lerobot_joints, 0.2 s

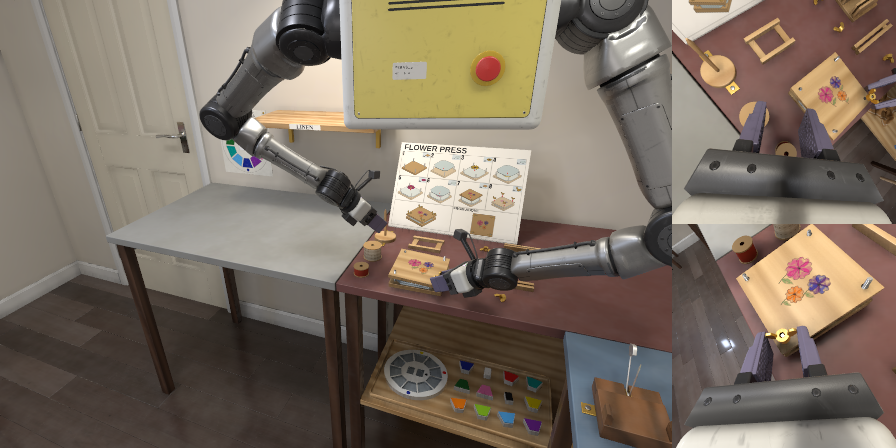R joints -19 30 -56 98 -33 -7 -141, 163 -40 45, 46 70 -55, 81 -58 -5, 33. L joints 47 52 -115 116 -21 -28 -108, 295 144 140, 36 -60 -71, -85 -52 0, 42. Torso joints 663. Base. Camera -744 14 633, 88 21 -43, 21 -98 -5
{"right_j1.pos": -18.6, "right_j2.pos": 30.3, "right_j3.pos": -56.0, "right_j4.pos": 97.9, "right_j5.pos": -32.8, "right_j6.pos": -7.2, "right_j7.pos": -140.9, "right_grip.pos": 35, "left_j1.pos": 46.8, "left_j2.pos": 51.8, "left_j3.pos": -115.3, "left_j4.pos": 116.5, "left_j5.pos": -21.4, "left_j6.pos": -27.7, "left_j7.pos": -108.4, "left_grip.pos": 45, "t1.pos": 662.7, "forward.pos": 0.0, "left.pos": 0.0, "turn_left.pos": 0.0}

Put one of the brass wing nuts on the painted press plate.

{"right_j1.pos": -18.3, "right_j2.pos": 30.4, "right_j3.pos": -56.2, "right_j4.pos": 97.6, "right_j5.pos": -32.7, "right_j6.pos": -7.0, "right_j7.pos": -140.9, "right_grip.pos": 51, "left_j1.pos": 46.8, "left_j2.pos": 51.8, "left_j3.pos": -115.3, "left_j4.pos": 116.5, "left_j5.pos": -21.4, "left_j6.pos": -27.6, "left_j7.pos": -108.3, "left_grip.pos": 45, "t1.pos": 662.7, "forward.pos": 0.0, "left.pos": 0.1, "turn_left.pos": 0.0}
